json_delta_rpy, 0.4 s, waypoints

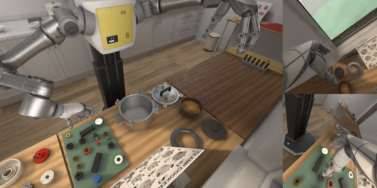R 356 -391 133, -1 0 -100, -8 100 0, 94, tips 10 -4 134, 26 106 135, 7 106 135, -11 43 71. L 676 61 535, 0 0 -100, -100 0 0, 104, tips 9 10 133, 25 -112 135, 6 -113 135, -11 -113 131. Base. Camera 839 -387 703, -55 44 -71, 61 79 2

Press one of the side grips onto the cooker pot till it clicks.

{"right": {"position": {"x": 0.7, "y": -0.4, "z": -62.0}, "rotation": {"roll": -0.2, "pitch": -0.1, "yaw": 0.0}, "grip": 0.93, "thumb": {"thumb_x": 0.1, "thumb_y": -1.3, "thumb_z": -0.2}, "index": {"index_x": 0.2, "index_y": 0.5, "index_z": 0.4}, "middle": {"middle_x": -0.3, "middle_y": 0.8, "middle_z": 0.0}, "ring": {"ring_x": -0.2, "ring_y": -0.1, "ring_z": 0.7}}, "left": {"position": {"x": -0.3, "y": -0.4, "z": 0.3}, "rotation": {"roll": -0.1, "pitch": 0.0, "yaw": 0.0}}, "base": {"forward": -0.4, "left": 0.2, "turn_left": 0.0}}
